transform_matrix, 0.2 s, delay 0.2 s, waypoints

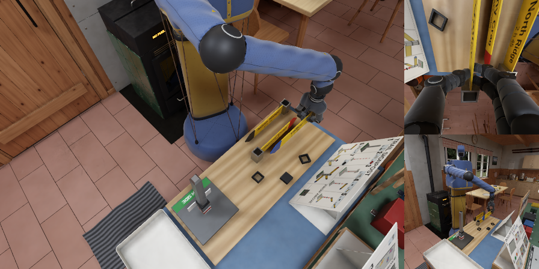R 602 290 922, -11 12 -99, -91 -42 5, 0, tips 0 -12 176, 15 9 178, -15 8 177. Base. Camera 1137 -293 1922, -52 8 -85, 30 95 -10
matrix: 0.405 -0.907 -0.113 0.602 -0.901 -0.417 0.117 0.290 -0.153 0.055 -0.987 0.922; gripper: 0.000; thumb: 0.000 -0.012 0.176; index: 0.015 0.009 0.178; middle: -0.015 0.008 0.177
base: 0.000 0.000 0.000

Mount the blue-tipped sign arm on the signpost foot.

matrix: 0.406 -0.906 -0.117 0.598 -0.901 -0.418 0.113 0.269 -0.151 0.059 -0.987 0.933; gripper: 0.001; thumb: 0.000 0.014 0.161; index: 0.015 -0.012 0.167; middle: -0.015 -0.010 0.168
